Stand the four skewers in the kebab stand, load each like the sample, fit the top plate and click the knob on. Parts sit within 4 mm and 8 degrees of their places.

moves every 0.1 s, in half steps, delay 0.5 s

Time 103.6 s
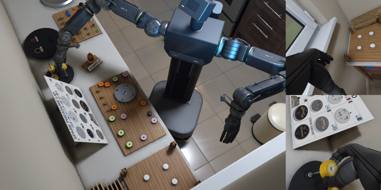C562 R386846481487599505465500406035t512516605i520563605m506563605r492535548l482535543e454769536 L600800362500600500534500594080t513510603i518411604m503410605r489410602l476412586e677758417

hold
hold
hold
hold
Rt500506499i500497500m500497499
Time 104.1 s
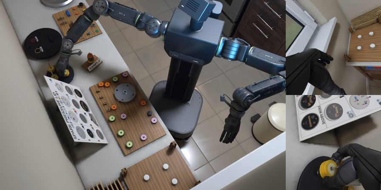C562 R386861481487599505465500406035t513516605i520564605m506563605r492536547l482535543e451776532 L600800362500600500534500594080t513510603i518411604m503410605r489410602l476412586e677758417

R504492500t499500500i500499500m500499500
R504480502t500499500i500501500m500501500
R502462502t500499500i500502500m500502500
R504430502t500498500i500503500m500503500
R508400497t500497500i500503500m500503500
R527386482500496498500t500493500i500506500m500506500r500499503l500500502e522436525
R548390465500492498500t500495500l500499503e524430520
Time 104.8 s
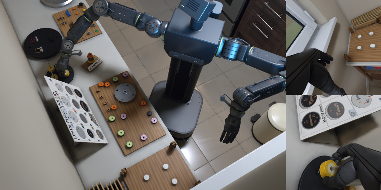C562 R386861481487599505465500406037t512514605i520564606m506564605r492536547l482535543e451776533 L600800362500600500534500594080t513510603i518411604m503410605r489410602l476412586e677758417

R574408445500486496500i500503500r500498506l500498505
R593430429498484496500
R609460420498482494500r500500503l500500503
R614488416498482494500r500500502l501500501
R618512413498480494500l501500501
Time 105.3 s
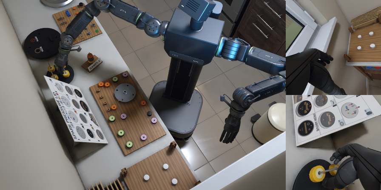C562 R388846480487599505465500406047t512509605i520569606m506569605r492535548l482535544e455767537 L600799362500600500534500594080t513510603i518411604m503410605r489410602l476412586e677758417

R618528411498480494500r500500502l500500501e485480461
R618538411498480494500l500500501e480482449
R618540413498480494500l500500501
R616542414498480494500
R618542413497480492500e471498426
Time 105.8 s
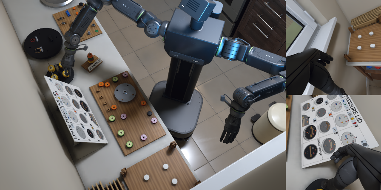C562 R406836466489599503475500403051t512507605i520571606m506571605r492534554l482533549e457757537 L600800362500600500534500594080t513510603i518411604m503410605r489410602l476412586e677758417

R620544413497480492500e468530440
R622544413497480492500
R620542413498482494500
R614540414498482494500
R612538414498482496500
